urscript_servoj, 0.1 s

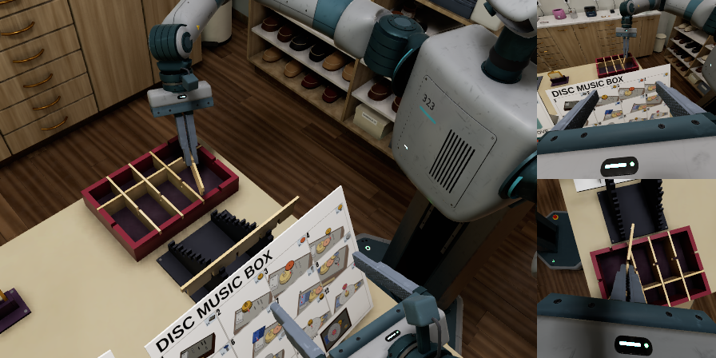R joints 95 69 -93 115 -73 71 -40, 528 -305 109, 5 41 -91, 99 -13 0, 4. L joints 59 46 -19 113 -63 88 -17, 518 172 321, 1 -86 -51, -99 -8 11, 128. Torso joints 635. Camera 759 383 906, -35 -54 -77, -88 47 7
servoj([1.6566, 1.2073, -1.6307, 2.0056, -1.2715, 1.2371, -0.6917]) # right
rq_move(247) # right
servoj([1.0212, 0.8034, -0.3316, 1.9701, -1.1041, 1.5377, -0.2914]) # left
rq_move(0) # left
set_torso([0.635])

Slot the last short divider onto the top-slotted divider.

servoj([1.6160, 1.1937, -1.6000, 1.9001, -1.1821, 1.3792, -1.0963]) # right
rq_move(255) # right
servoj([1.0248, 0.8027, -0.3324, 1.9681, -1.1029, 1.5395, -0.2899]) # left
set_torso([0.634])
